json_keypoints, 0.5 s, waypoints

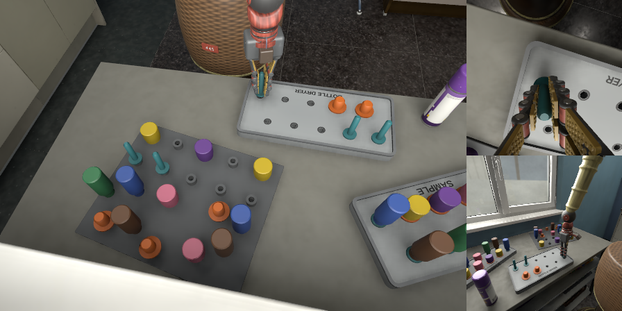R 349 232 65, 1 0 -100, -48 88 0, 14. Base. Camera 932 406 711, -46 -22 -86, -37 93 -4
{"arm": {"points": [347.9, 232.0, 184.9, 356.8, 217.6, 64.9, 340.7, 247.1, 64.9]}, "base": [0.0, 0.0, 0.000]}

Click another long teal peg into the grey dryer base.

{"arm": {"points": [347.6, 231.2, 175.0, 355.5, 219.0, 55.0, 341.7, 244.4, 55.0]}, "base": [-0.1, 0.2, 0.000]}
